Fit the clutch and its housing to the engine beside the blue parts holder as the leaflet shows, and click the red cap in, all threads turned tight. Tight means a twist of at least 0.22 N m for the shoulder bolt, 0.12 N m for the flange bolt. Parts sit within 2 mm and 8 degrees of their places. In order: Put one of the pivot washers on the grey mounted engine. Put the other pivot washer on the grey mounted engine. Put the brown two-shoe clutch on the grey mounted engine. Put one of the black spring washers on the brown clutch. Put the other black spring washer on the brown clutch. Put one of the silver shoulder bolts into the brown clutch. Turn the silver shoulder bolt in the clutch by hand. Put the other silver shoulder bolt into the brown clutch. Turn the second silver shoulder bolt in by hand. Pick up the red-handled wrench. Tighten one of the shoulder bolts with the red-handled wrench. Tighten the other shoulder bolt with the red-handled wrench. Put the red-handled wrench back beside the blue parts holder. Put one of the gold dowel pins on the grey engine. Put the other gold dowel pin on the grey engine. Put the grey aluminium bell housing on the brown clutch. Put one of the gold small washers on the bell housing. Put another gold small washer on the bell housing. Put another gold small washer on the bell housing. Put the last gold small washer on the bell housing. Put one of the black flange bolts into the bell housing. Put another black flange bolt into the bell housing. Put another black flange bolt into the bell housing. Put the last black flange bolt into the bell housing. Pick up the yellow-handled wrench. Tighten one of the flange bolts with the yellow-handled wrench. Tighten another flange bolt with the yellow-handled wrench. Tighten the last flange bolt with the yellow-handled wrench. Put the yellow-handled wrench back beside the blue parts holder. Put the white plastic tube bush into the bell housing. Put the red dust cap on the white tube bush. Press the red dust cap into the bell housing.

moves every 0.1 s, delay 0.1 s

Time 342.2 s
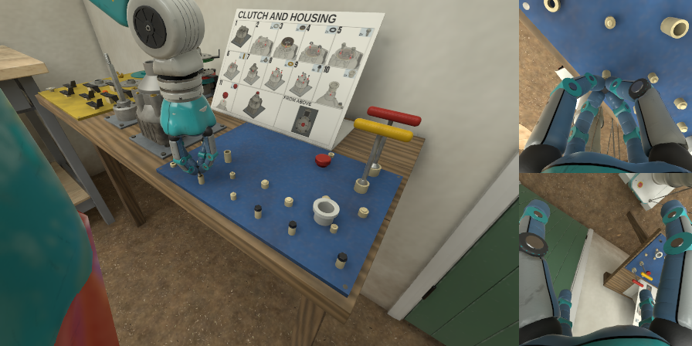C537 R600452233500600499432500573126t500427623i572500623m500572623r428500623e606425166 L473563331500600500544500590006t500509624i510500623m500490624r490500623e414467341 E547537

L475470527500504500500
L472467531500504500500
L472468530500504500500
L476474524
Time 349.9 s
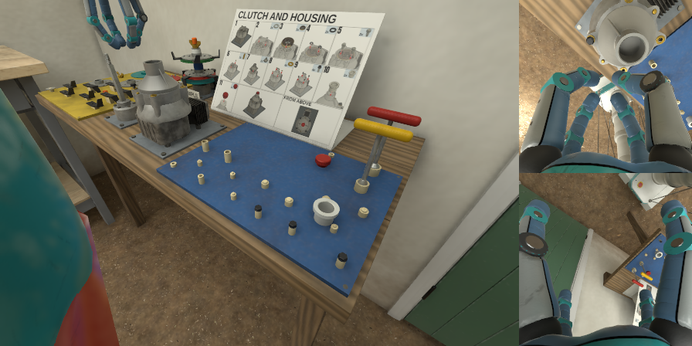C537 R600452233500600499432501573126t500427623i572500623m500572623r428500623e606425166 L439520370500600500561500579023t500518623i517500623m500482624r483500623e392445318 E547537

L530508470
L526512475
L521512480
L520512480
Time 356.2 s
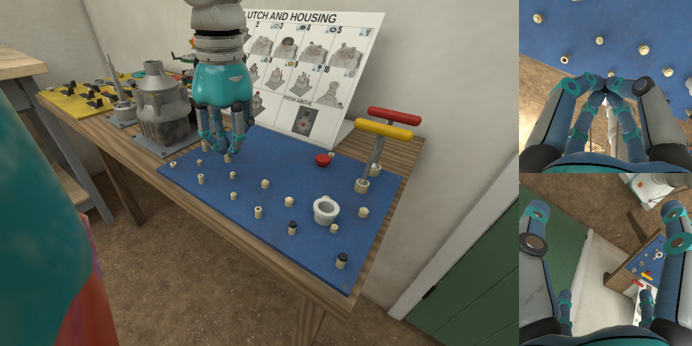C537 R600451233500600499432500573126t500427623i572500623m500572623r428500623e606425166 L487550328500600500584500554007t500510623i511500624m500490623r490500623e424469345 E547537

L483484522500512500500
L482482524501513501500
L477477532501516501500
L472472540500519501500
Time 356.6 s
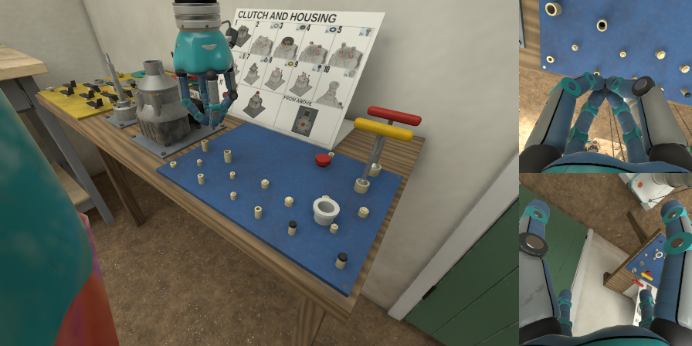C537 R600452233500600499432500573126t500427623i572500623m500572623r428500623e606425166 L480543339500600500593500537007t500510623i511500624m500490623r490500623e414461340 E547537

L468469544500522500500
L467468545500524500500
L469469543500522501500
L473472538500520501500
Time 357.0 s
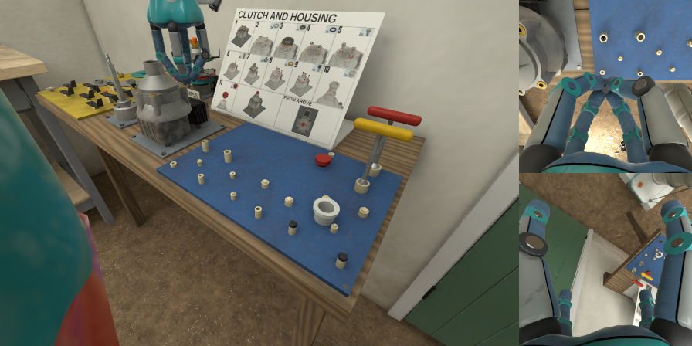C537 R600451233500600499432500573126t500427623i572500623m500572623r428500623e606425166 L467530358500600500600500506007t500510623i511500624m500490623r490500623e403453332 E547537

L478478531500516501500
L482483525500513500500
L484484523500512500500
L482485525500513500500
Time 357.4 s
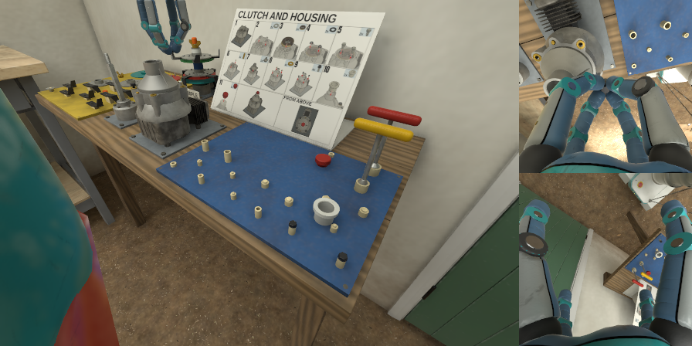C537 R600452233500600499432500573126t500427623i572500623m500572623r428500623e606425166 L458522371500600500599500484007t500510623i511500624m500490623r490500623e400451329 E547537

L477487532500515501500
L473492537500517501500m501505497
L475503534500517500500
L480516528500516500500
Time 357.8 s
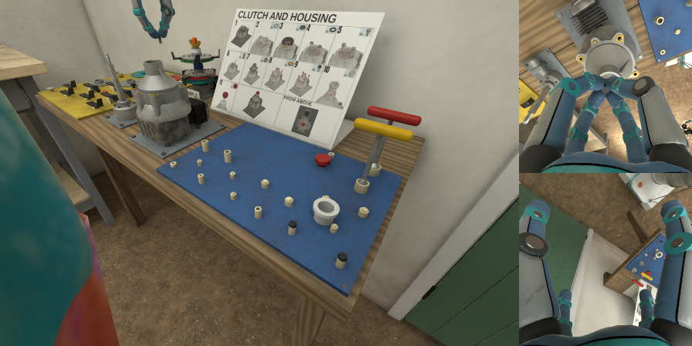C537 R600452233500600499432500573126t500427623i572500623m500572623r428500623e606425166 L448518385500600500592500462007t500510623i511500624m500490623r490500623e401451330 E547537

L486528519501515501500
L491534512501514501500i492501496m501505498
L496528506500511500500
L498518501500507500500
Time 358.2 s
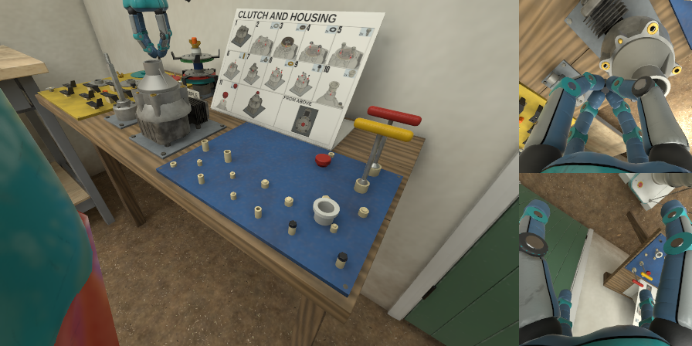C537 R600452233500600499432500573126t500427623i572500623m500572623r428500623e606425166 L443530393500600500582500443007t500510623i511500623m500490623r490500623e404456333 E547537

L499509499500504500500
L499504499500502500500
hold
L500499500
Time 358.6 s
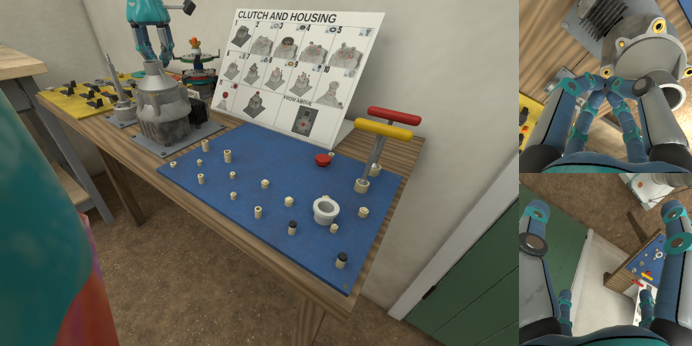C537 R600452233500600499432500573126t500427623i572500623m500572623r428500623e606425166 L442534393500600500579500439007t500510623i511500623m500490623r490500623e405457335 E547537

hold
hold
L500502498m501505497
L499506498m501505497
L499508498m501505498
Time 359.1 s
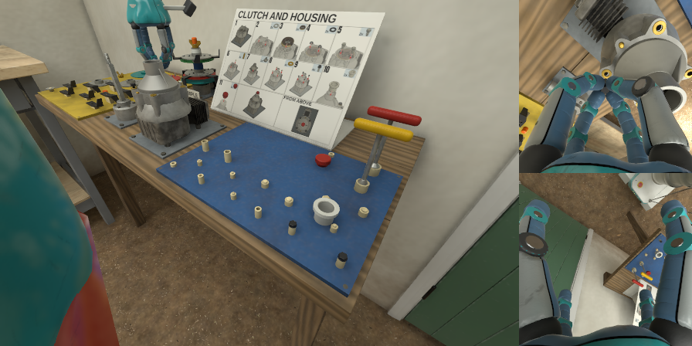C537 R600452233500600499432500573126t500427623i572500623m500572623r428500623e606425166 L443535393500600500579500439007t500510623i511500623m500490623r490500623e405458335 E547537

L500508499501501499500m501505498e502498501
L500507499m501505498
L500503499500500500500m501505498
L499502499m501505498
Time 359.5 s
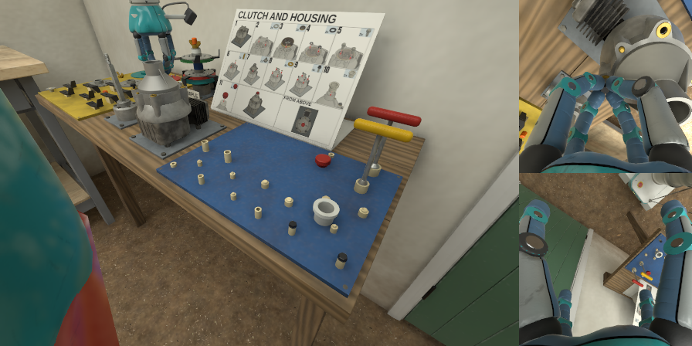C537 R600452233500600499432500573126t500427623i572500623m500572623r428500623e606425166 L443539392500600500579500438007t500510623i511500623m500490623r490500623e406458335 E547537

Lm501505497
Lm501505497
Lm501505498
Lm501505498
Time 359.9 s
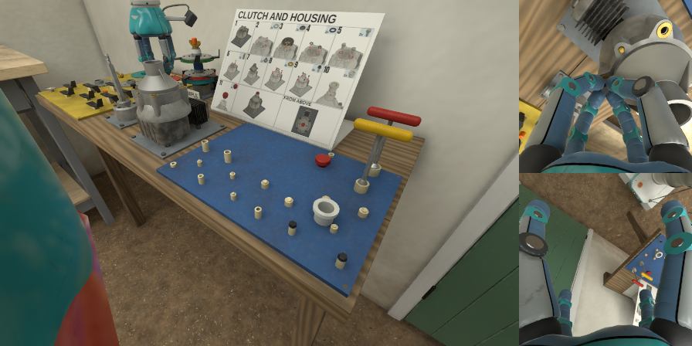C537 R600452233500600499432500573126t500427623i572500623m500572623r428500623e606425166 L443539392500600500579500439007t500510623i511500623m500490623r490500623e406458335 E547537

Lm501505498
Lm502505498
L500500499m502505498
Lm502505498
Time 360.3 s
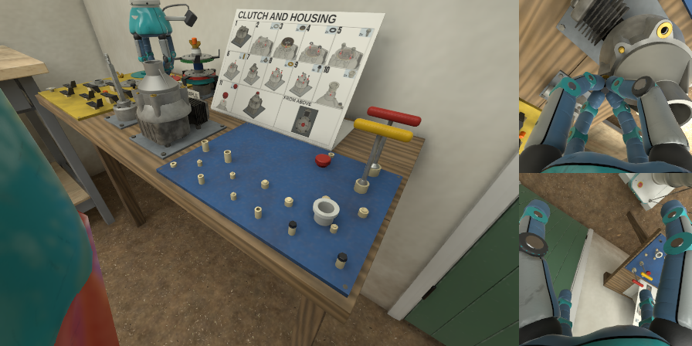C537 R600452233500600499432500573126t500427623i572500623m500572623r428500623e606425166 L443539392500600500579500439007t500510623i511500623m500490623r490500623e406458335 E547537

Lm502505498
Lt500496498i491500495m502506497r508500496
Li490500495m502507496r509500495
Lt500495498m502508496
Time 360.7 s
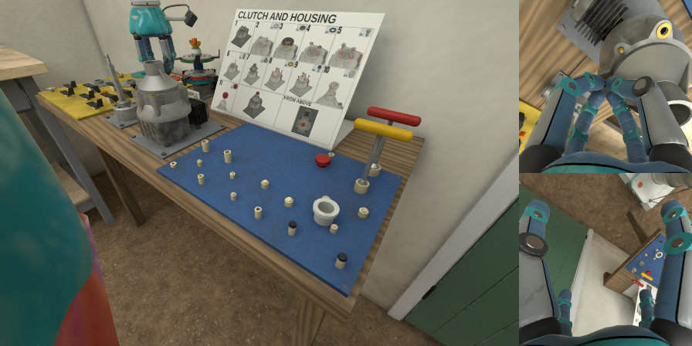C537 R600452233500600499432500573126t500427623i572500623m500572623r428500623e606425166 L443539392500600500579500439007t500510623i511500623m500490623r490500623e406458335 E547537

L499499500m502508497
Lm502507497
Lm502507496
L500499501t500497499i492500497m502505498r506500497
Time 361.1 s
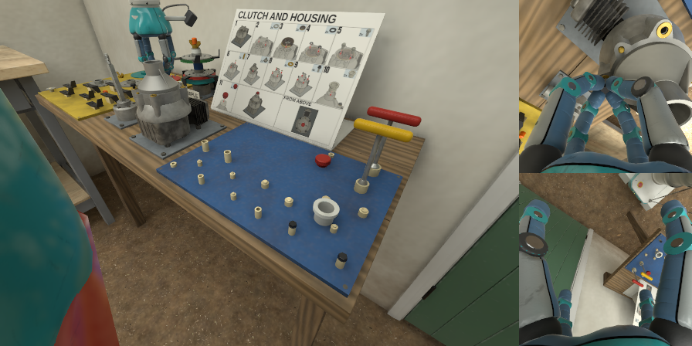C537 R600452233500600499432500573126t500427623i572500623m500572623r428500623e606425166 L443539392500600500579500439006t500510623i511500623m500490623r490500623e406458335 E547537

Lm502505498
Lt500497498i491500496m502505498
L500500500m502505498
L500501500m502505497
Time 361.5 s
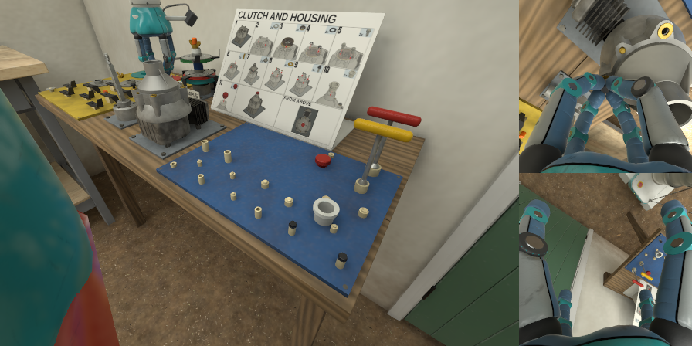C537 R600452233500600499432500573126t500427623i572500623m500572623r428500623e606425166 L443539393500600500579500439007t500510623i511500624m500490623r490500623e406458336 E547537

Li491500495m502505497
L500501500t500496498i490500495m502506497r508500496
Lm502507497
L499501499t500495498i490500495m502508497r510500495
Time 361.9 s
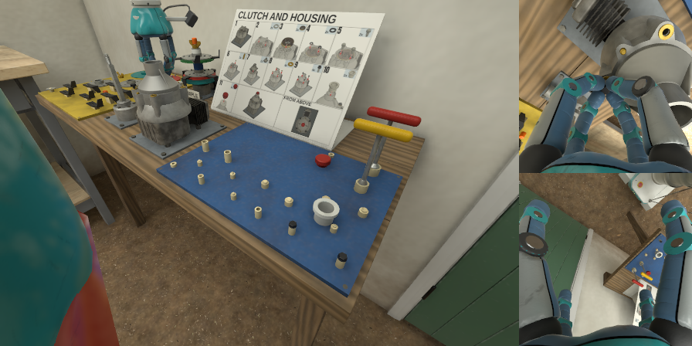C537 R600452233500600499432500573126t500427623i572500623m500572623r428500623e606425166 L443539393500600500579500439007t500510623i510500624m500490623r490500623e406458336 E547537

L499501499m502508497
Lm502508496
Lm502508496
L500499500m502508496
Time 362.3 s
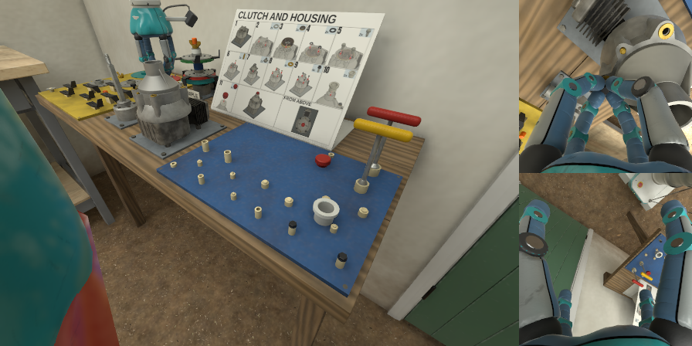C537 R600452233500600499432500573126t500427623i572500623m500572623r428500623e606425166 L443539393500600500579500439006t500510623i510500624m500490623r490500623e406458336 E547537

Lm502508496r509500495
L499499500m502508496
L498499499t500497499i492500496m502505498r506500497
Lm502505498
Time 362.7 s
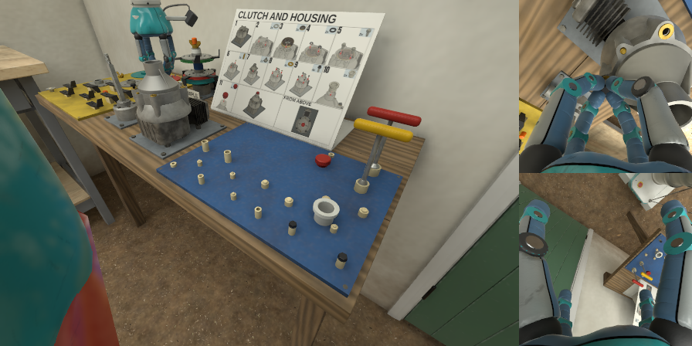C537 R600452233500600499432500573126t500427623i572500623m500572623r428500623e606425166 L443539393500600500579500439006t500510623i510500624m500490623r490500623e406458336 E547537

L499500499m502505498
L500501500t500496498i491500495m502505497
L500501500m502506497
Lm502506497
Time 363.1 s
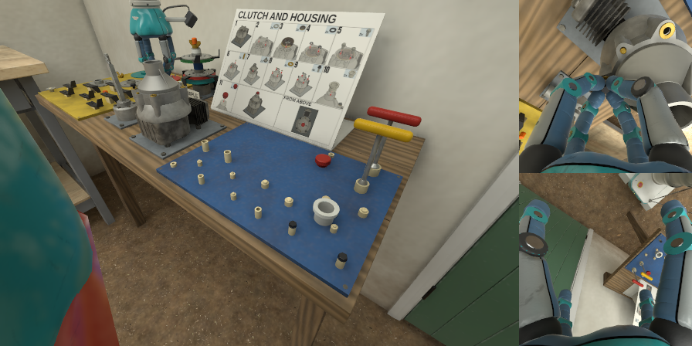C537 R600452233500600499432500573126t500427623i572500623m500572623r428500623e606425166 L443540393500600500579500439007t500510623i510500624m500490623r490500623e406458336 E547537

L499499499m502506497r507500496
Lm502506497r508500496
Lm502506497
Lm502506497
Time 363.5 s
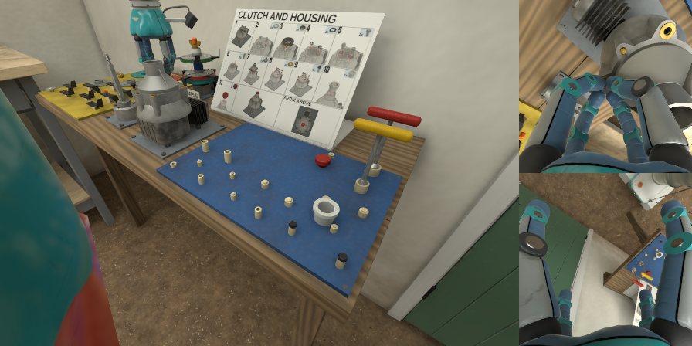C537 R600452233500600499432500573126t500427623i572500623m500572623r428500623e606425166 L442540393500600500579500439007t500510623i510500623m500490623r490500623e406458336 E547537

Lm502507497
L499500499t500496498m502507497
Lm502507496
L500501499i491500495m502507496r509500495
Lt500495498i490500495m502508496
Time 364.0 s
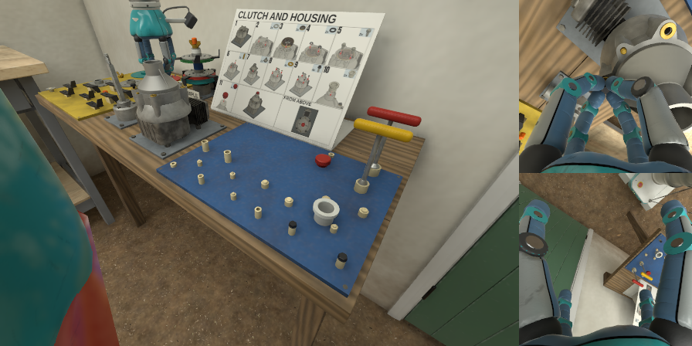C537 R600452233500600499432500573126t500427623i572500623m500572623r428500623e606425166 L442540393500600500579500439006t500510623i510500623m500490623r490500623e406458336 E547537

Lm502508496
Lm502508496
Lm502508496
Lm502508496
Lm502508496
Lt500498499i495500498m501504498r505500498
Lt500501500i499500500m500501500r501500500
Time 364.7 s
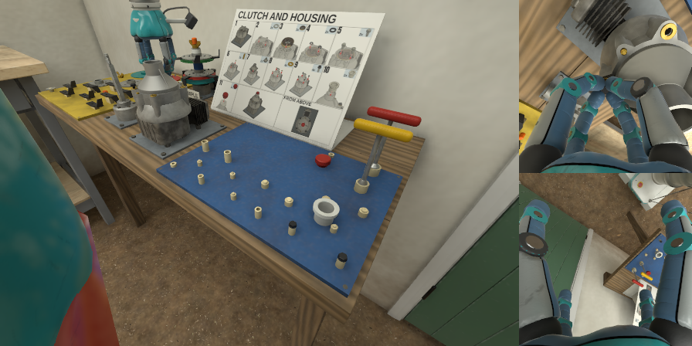C537 R600452233500600499432500573126t500427623i572500623m500572623r428500623e606425166 L442540393500600500579500439006t500509623i510500623m500490623r490500623e406459336 E547537

Lt500502500i501500500m500499500r498500500
Lt500503500i502500500m500497500r497500500
Lt500504500i503500499m500497499r496500499
Lr496500500
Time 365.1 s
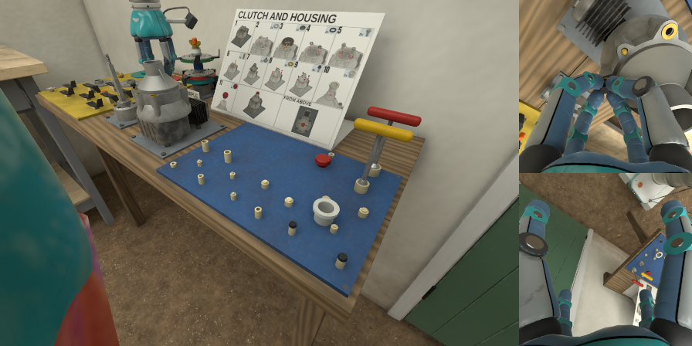C537 R600452233500600499432500573126t500427623i572500623m500572623r428500623e606425166 L442541393500600500579500439009t500510622i512500624m500488624r489500623e406459336 E547537

hold
Lt500504501r496500501
Lt500504502r496500502
Lt500504502
Lt500505502r496500502
Lt500505502r496500502
hold
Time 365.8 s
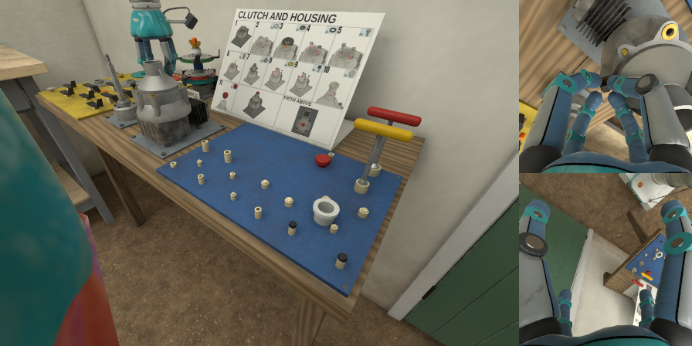C537 R600452233500600499432500573126t500427623i572500623m500572623r428500623e606425166 L442541393500600500579500439013t500512622i515500623m500486623r487500622e406459336 E547537

L499497499t500509502i504500500m500496500r491500502
L499493499t500510503i503500500r490500502
L500489498t500510503r491500502
L500485498t500507502r498500500
L501477498t500501500r503500499
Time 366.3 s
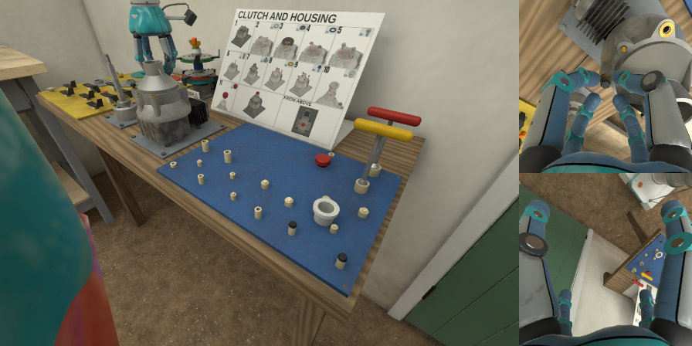C537 R600452233500600499432500573126t500427623i572500623m500572623r428500623e606425166 L442538393500600500579500439025t500521624i517500623m500483623r478500624e406458335 E547537

L503468497500499500500t500496499r504500499
L506463491t500495498
L512464483500499500500t500496499
L519472475r501500500
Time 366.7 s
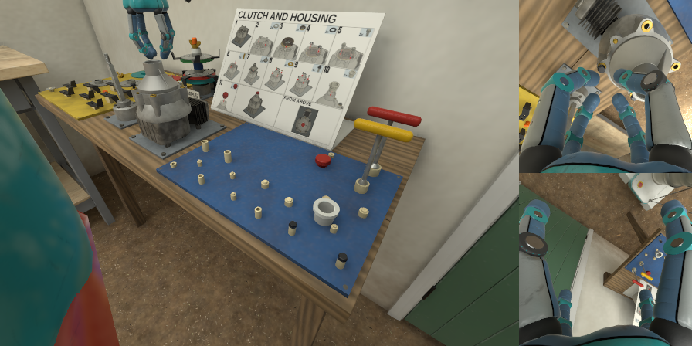C537 R600452233500600499432501573126t500427623i572500623m500572623r428500623e606425166 L444526391500600500579500439025t500520624i518500623m500482623r481500624e404454333 E547537

L526484467500499500500
L528496463500499499500
L526505464500499499500
L523510469500499500500
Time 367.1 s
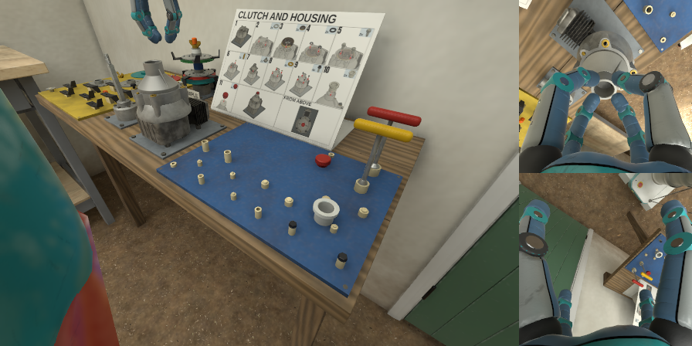C537 R600452233500600499432501573126t500427623i572500623m500572623r428500623e606425166 L454519378500600500580500440023t500518623i518500623m500482623r482500623e401451330 E547537

L520511475500499500500
L520512475
L522514471
L527517464500499499500
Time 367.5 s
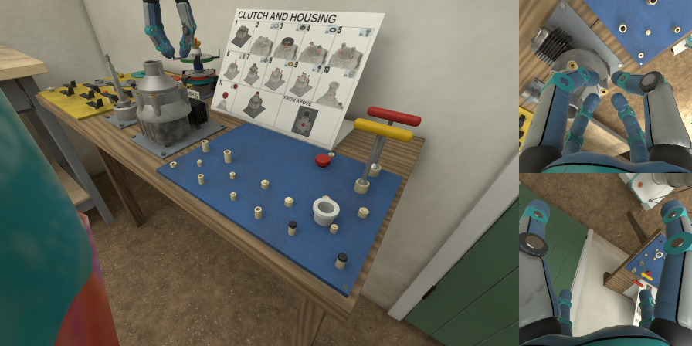C537 R600452233500600499432501573126t500427623i572500623m500572623r428500623e606425166 L463524366500600501581500441023t500518623i518500623m500482623r482500623e402452331 E547537

L532521458
L535524454500498500500e523512518
L537524452
L537523453500499499500
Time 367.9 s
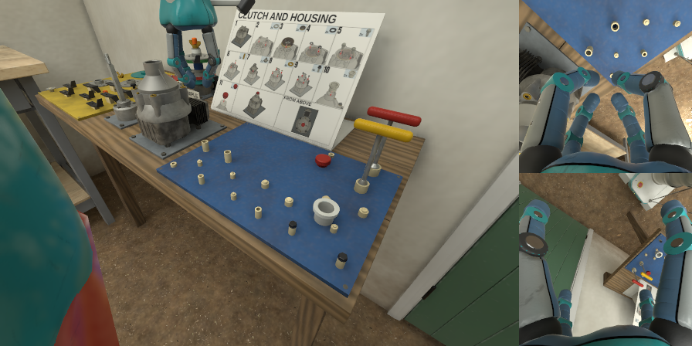C537 R600452233500600499432501573126t500427623i572500623m500572623r428500623e606425166 L476533349500600501582500443023t500518623i518500623m500482623r482500623e408456336 E547537

L533522456499499499500
L528519462499498499500
L523515469
L520512473500499500500
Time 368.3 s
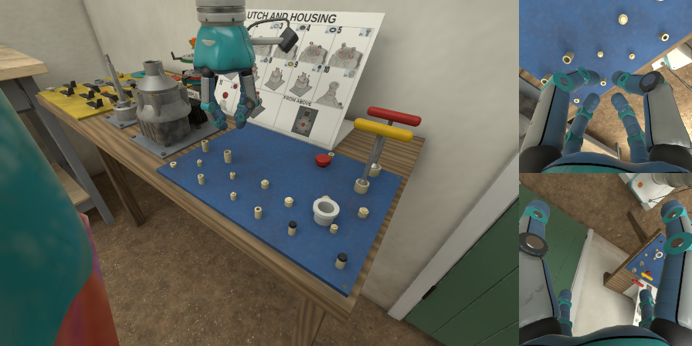C537 R600452233500600499432501573126t500427623i572500623m500572623r428500623e606425166 L491543330500600500583500444023t500518623i518500623m500482623r482500623e423465345 E547537

L518512475e531515507
L521514472500499500500e536517506
L527516466e543523505
L529518462500499499500e546527502
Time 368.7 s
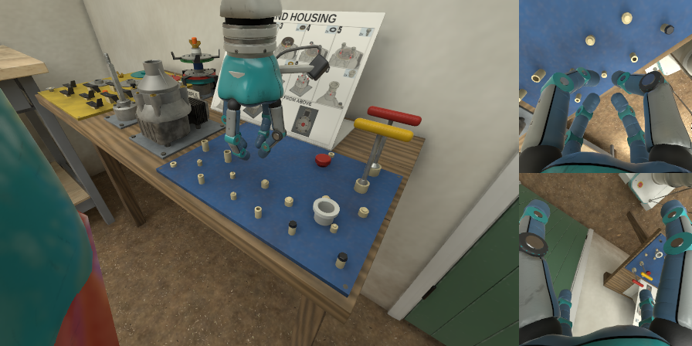C537 R600452233500600499432501573126t500427623i572500623m500572623r428500623e606425166 L500549318500600500584500445023t500518623i518500623m500482623r482500623e437472348 E547537

L527518464
L521514471500499500500
L513508481500499500500
L507504489
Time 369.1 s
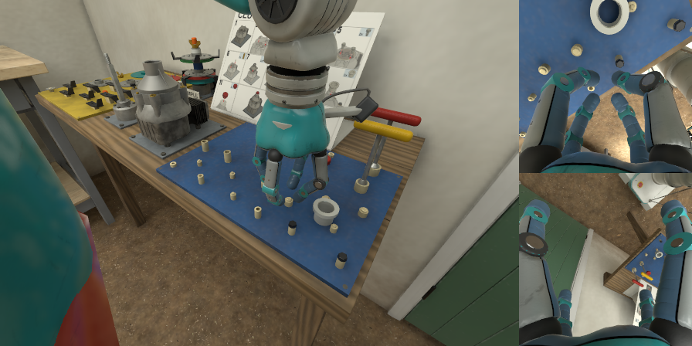C537 R600452233500600499432500573126t500427623i572500623m500572623r428500623e606425166 L511557304500600500584500446023t500518623i518500623m500482623r482500623e456483348 E547537

L504502494
hold
hold
hold
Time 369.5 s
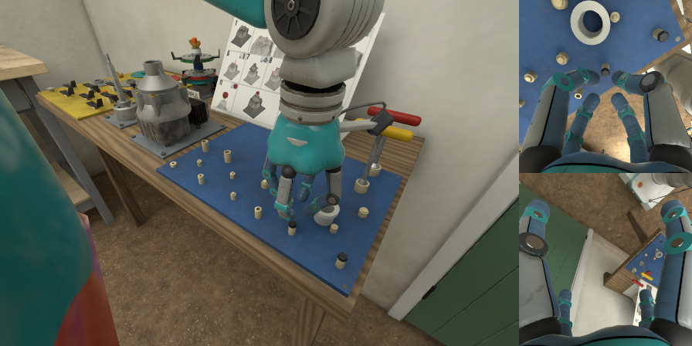C537 R600452233500600499432500573126t500427623i572500623m500572623r428500623e606425166 L513558301500600500585500447023t500518623i518500623m500482623r482500623e460486347 E547537

L499505499
L499512499
L499517499
L500519499
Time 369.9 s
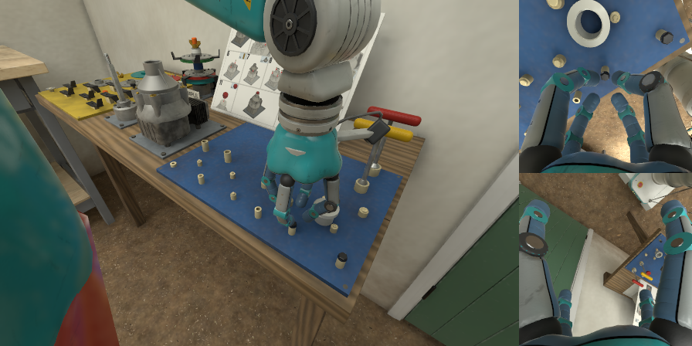C537 R600452233500600499432500573126t500427623i572500623m500572623r428500623e606425166 L513562301500600500585500447023t500518623i518500623m500482623r482500623e460487347 E547537

L499515499
L499509499
L500504500
hold
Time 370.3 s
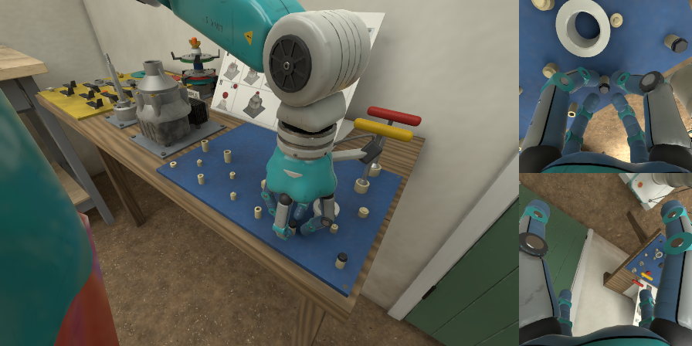C537 R600452233500600499432500573126t500427623i572500623m500572623r428500623e606425166 L513568301500600500585500447023t500518623i518500623m500482623r482500623e460492346 E547537

hold
hold
Lt500494500i494500500m500504500r506500500
hold
Lt500494499m500505500r506500499
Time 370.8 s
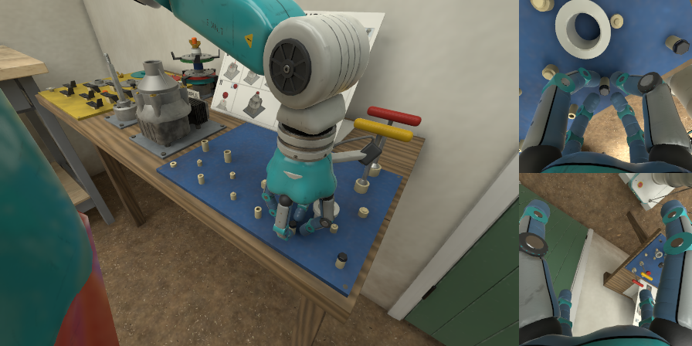C537 R600452233500600499432500573126t500427623i572500623m500572623r428500623e606425166 L513568301500600500585500447018t500515624i515500624m500483623r484500624e460492345 E547537

Lt500494499i494500499m500505500r506500499
Lt500495500i494500500m500505500r506500500
Lt500496500i496500500m500505500r503500500
Lt500498498i495500497m500505497r505500497
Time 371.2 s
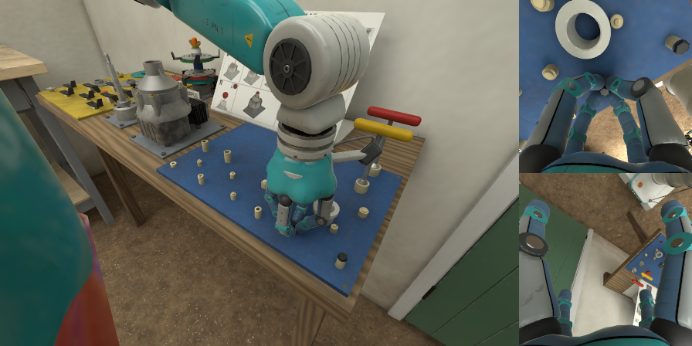C537 R600452233500600499432500573126t500427623i572500623m500572623r428500623e606425166 L513568301500600500585500447009t500509624i511500624m500487624r489500624e460492345 E547537

Lt500496496i491500494m500509494r509500494
hold
Lm500508496
Lt500496498i493500496m500507497r507500496
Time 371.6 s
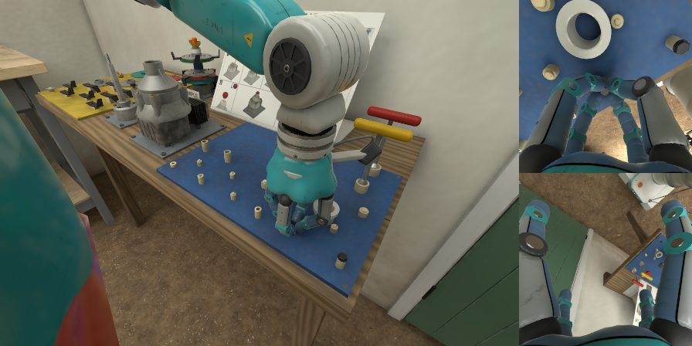C537 R600452233500600499432500573126t500427623i572500623m500572623r428500623e606425166 L513568301500600500585500447008t500509622i510500623m500488622r490500623e460492345 E547537

hold
hold
L500495499
L500491499
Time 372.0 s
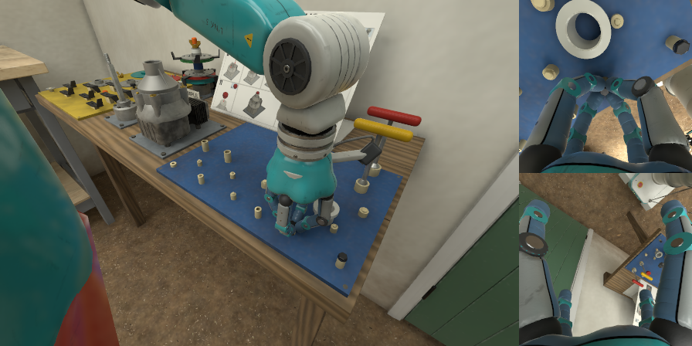C537 R600452233500600499432500573126t500427623i572500623m500572623r428500623e606425166 L513568301500600500585500447008t500509622i510500623m500488623r490500622e460492345 E547537

L499490499
L498490500
L494489505
L488488511
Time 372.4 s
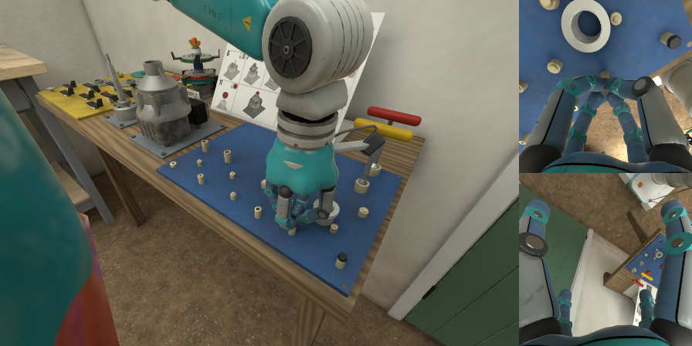C537 R600452233500600499432500573126t500427623i572500623m500572623r428500623e606425166 L513564301500600500584500447008t500509622i510500623m500488623r490500622e460490346 E547537

L478486521
L470485529500501500500e459474506
L465483533500502500500
L464483533500502500500
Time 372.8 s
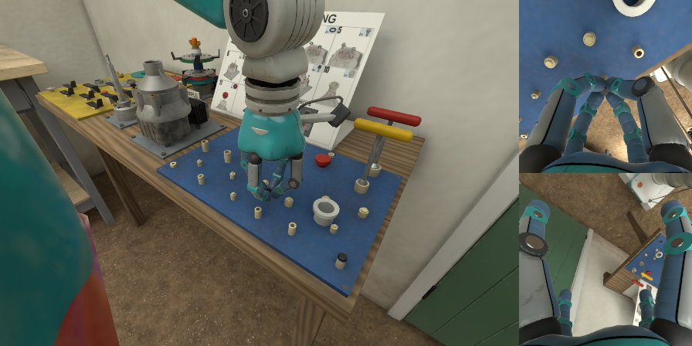C537 R600452233500600499432500573126t500427623i572500623m500572623r428500623e606425166 L503559311500600500584500446008t500509622i510500623m500488623r490500622e448482348 E547537

L469486528
L476489522500501501500
L481490519
L481490519
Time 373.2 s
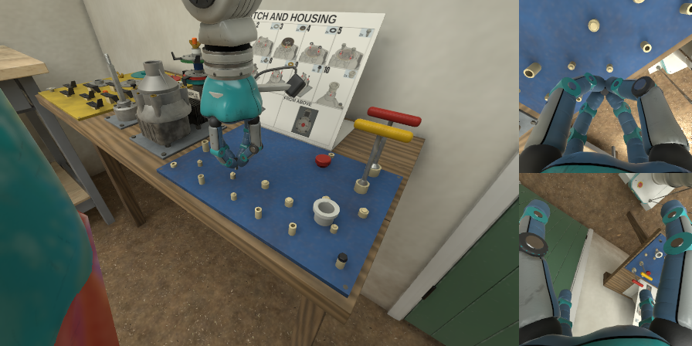C537 R600452233500600499432500573126t500427623i572500623m500572623r428500623e606425166 L491554322500600500583500444008t500509622i510500623m500488623r490500622e429472347 E547537

L474488525500501500500i493500497m500508496
L466485531500502500500
L463484534
L465484532500501501500
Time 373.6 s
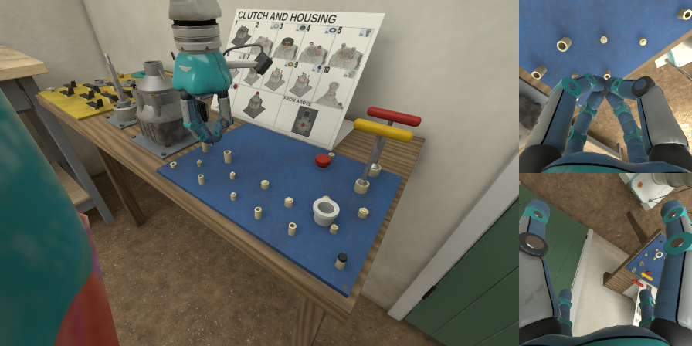C537 R600452233500600499432500573126t500427623i572500623m500572623r428500623e606425166 L479549334500600500582500443008t500509622i510500623m500488623r490500622e416464342 E547537

L472487526500502501500
L479489521
L481490519
L478490520500501500500
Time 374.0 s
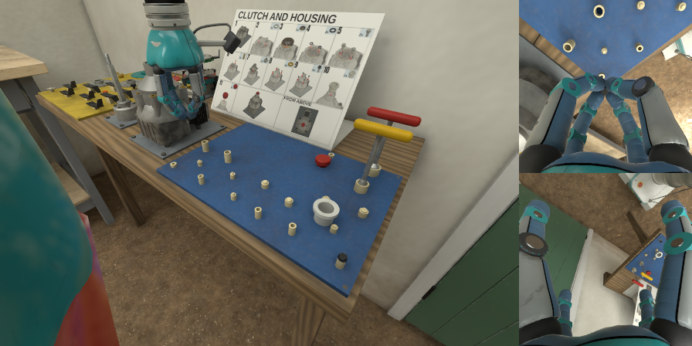C537 R600452233500600499432500573126t500427623i572500623m500572623r428500623e606425166 L468544345500600500581500441008t500509622i510500623m500488623r490500622e405457334 E547537

L471487526
L466484532500501500500
L465484533500501500500
L469486529501502500500
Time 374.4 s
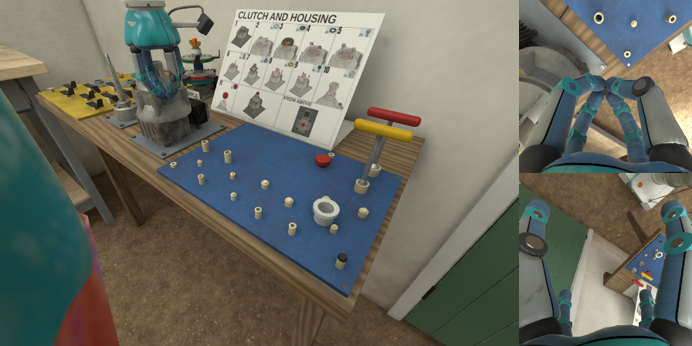C537 R600452233500600499432500573126t500427623i572500623m500572623r428500623e606425166 L455538357500600500580499440008t500509622i510500623m500488623r490500622e398452328 E547537

L477489521
L486493513
L493496507500500501500
L496498503
